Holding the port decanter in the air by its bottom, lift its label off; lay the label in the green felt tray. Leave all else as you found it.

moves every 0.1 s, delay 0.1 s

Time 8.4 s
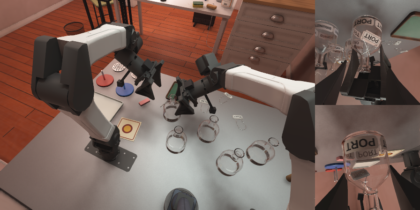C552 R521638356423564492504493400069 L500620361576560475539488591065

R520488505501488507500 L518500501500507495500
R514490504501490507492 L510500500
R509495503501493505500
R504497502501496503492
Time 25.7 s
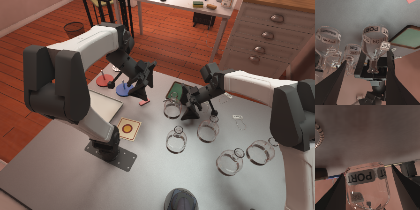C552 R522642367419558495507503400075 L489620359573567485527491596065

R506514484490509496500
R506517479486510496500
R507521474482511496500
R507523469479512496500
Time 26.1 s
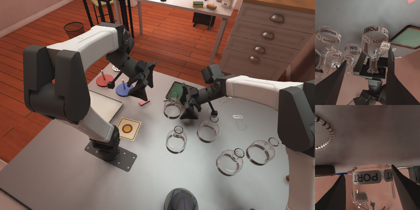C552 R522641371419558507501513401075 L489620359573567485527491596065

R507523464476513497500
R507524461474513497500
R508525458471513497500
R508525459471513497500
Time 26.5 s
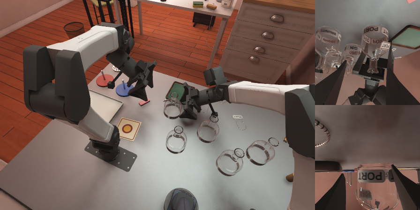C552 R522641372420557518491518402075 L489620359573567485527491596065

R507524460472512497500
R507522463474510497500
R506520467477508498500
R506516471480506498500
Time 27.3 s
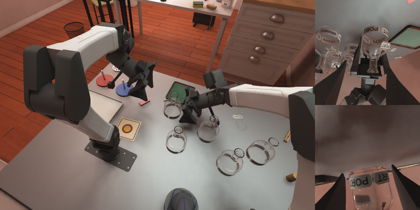C552 R523647362423562515479497402075 L489620359573567485527491596065

hold
hold
hold
hold
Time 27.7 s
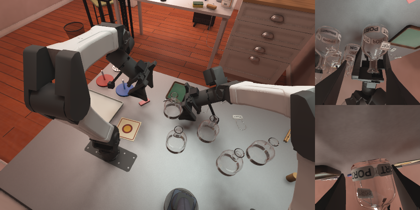C552 R524648362424563514479496402075 L489620359573567485527491596065

hold
R499500499
R498501498
R497501498499500500500
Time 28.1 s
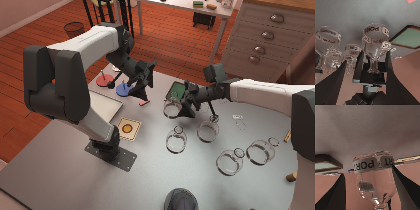C552 R523648361424563514478495402075 L489620359573567485527491596065

R497504497499499500500
R497505497
R497505497500499499500
R497504497
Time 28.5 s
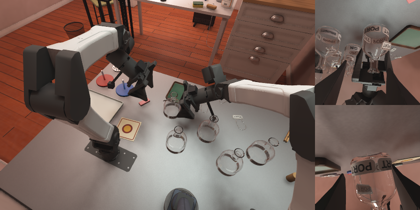C552 R522649360424563513479495402075 L489620359573567485527491596065

R497504498
hold
hold
hold
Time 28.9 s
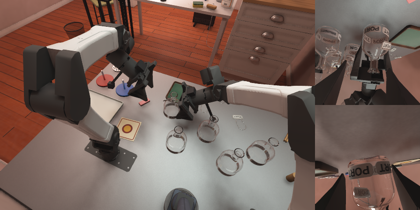C552 R522650360424564512480495402075 L489620359573567485527491596065

R499501500
R497502500
R495502500
R493502500
R492502501
R492502502500500500500
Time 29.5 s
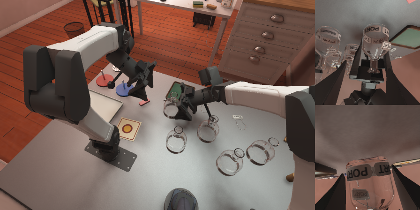C552 R520651359424564512480495402075 L489620359573567485527491596065

R493501502
R495501501
R497500501
hold
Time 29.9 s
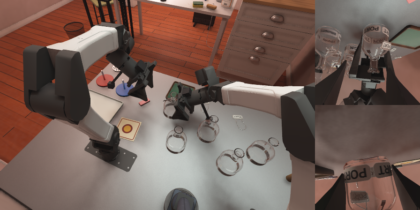C552 R517651360424564512480495402075 L489620359573567485527491596065

hold
hold
R500501499499500500460
R500501499499500500460
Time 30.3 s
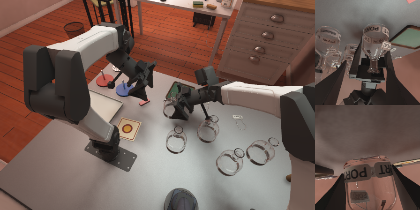C552 R517651360424564512480495402073 L489620359573567485527491596065

R499501499500500500490
R499501499500500500490
R500501499499500500490
hold
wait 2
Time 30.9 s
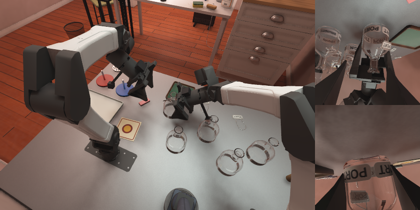C552 R517651360424564512480495402073 L489620359573567485527491596065

hold
R500500499
R500498499
R500496499500499500500
R500493500500498500500
R500490501
R499486503501497501500
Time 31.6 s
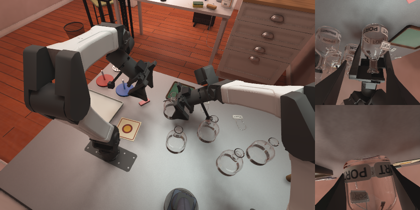C552 R518650360425565510481494402073 L489620359573567485527491596065

R500484504502496502500
R502482505502495503500
R504481504502494503500
R505479504502493503500
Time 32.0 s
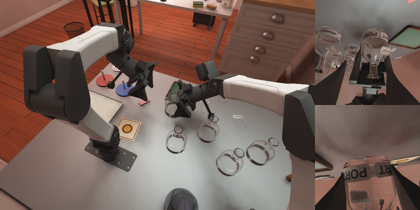C552 R520646360425566507485493401073 L489620359573567485527491596065

R507481502502493503500
R508483501502493503500 L500499500500500500500
R510485500502493504500 L502499501499501500500
R510486499502493504500 L505499502
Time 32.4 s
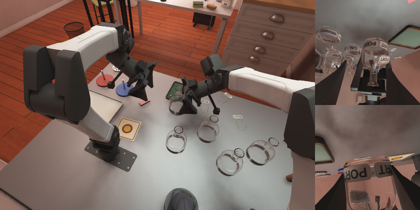C552 R524641360425566501493493400073 L489619359573567485528492596065

R511487499502493504500 L509499504498502499500
R511487499501493504500 L513499505497504499500
R510487499501493504500 L518498506495505498500
R510489499501493504500 L523498506494506498500
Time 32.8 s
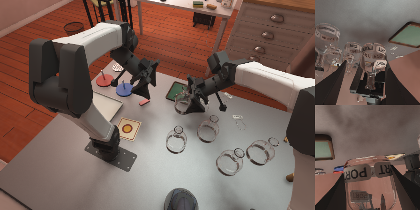C552 R530638358424565495501493400073 L493619361573566480531494595065

R510489499502494504500 L528498507493507498500
R510490499502494504500 L531499507493508498500
R509490499501495504500 L532500508493508498500
R507490499501495504500 L532500507493508497500
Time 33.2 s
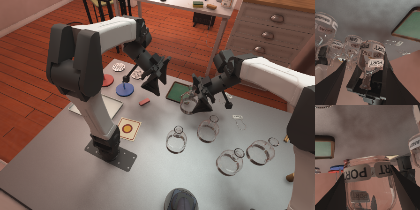C552 R535636357424564489509494401073 L503619364572562469539501592065

R506490498501496504500 L530501506493507498500
R505491498501496504500 L527501505494506498500
R503492499501497504500 L522501504495504498500
R501493499501498504500 L518501503496503499500
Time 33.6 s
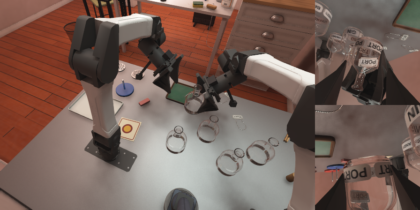C552 R539634356424563485515494401073 L515619366571556457548507588065

R499494500500498504500 L513501502497503499500
R498495500 L509500501
hold
R497495500
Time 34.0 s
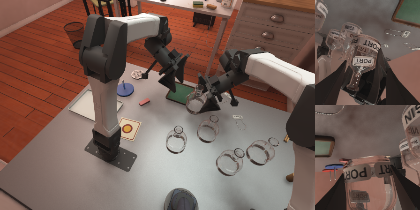C552 R540634356424563483516494402073 L519619367570555454550508586065

L501500500
hold
L501500499499500500497
R496495501 L502500498498500500500
